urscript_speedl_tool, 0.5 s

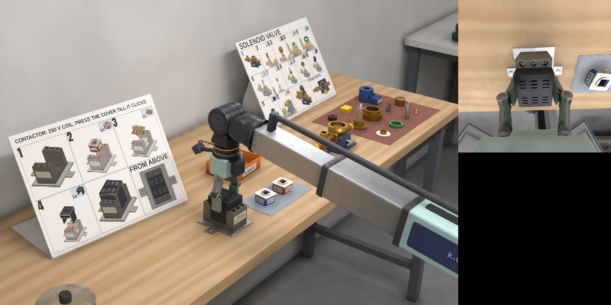R 8 941 1683, 0 100 0, 61 0 79, 57. Base. Camera 1003, 1 43 90, 100 -2 0

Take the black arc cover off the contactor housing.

speedl(in_tool([0.001, -0.001, -0.059, 0.00, 0.00, 0.00]), a=5)
rq_move(135)
set_base([0.000, 0.000, 0.000])
